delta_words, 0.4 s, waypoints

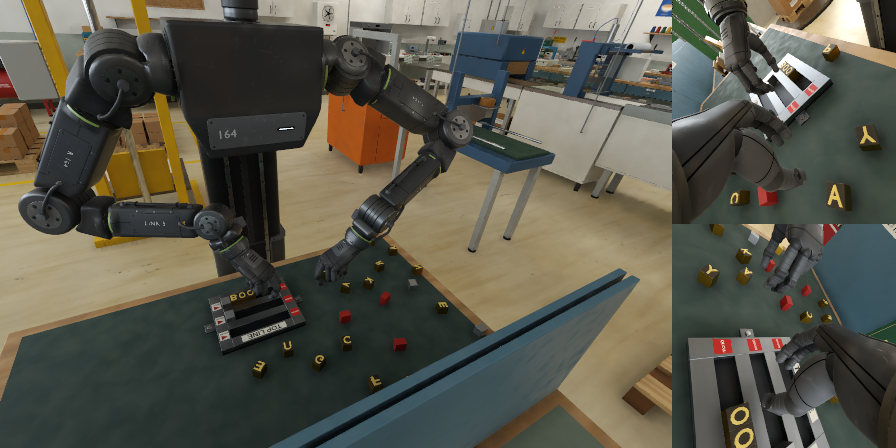R -144 552 553, -1 100 0, 94 1 -34, 38, tips 12 14 104, 20 64 105, 5 65 105, -8 34 55, -18 33 50. L 19 546 597, 0 100 0, 91 0 41, 38, tips 13 -14 105, 20 -65 106, 5 -64 105, -8 -34 55, -18 -33 50. Base. Camera 1474, 3 54 84, 100 -5 0

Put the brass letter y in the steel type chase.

R right 97 up 1 away 81 ccw 7t500500500i500500500m500500500r500500500l500500499 L right 54 away 6 ccw 22 close 1t500500500i501499500m500500500l500500500 B500500500
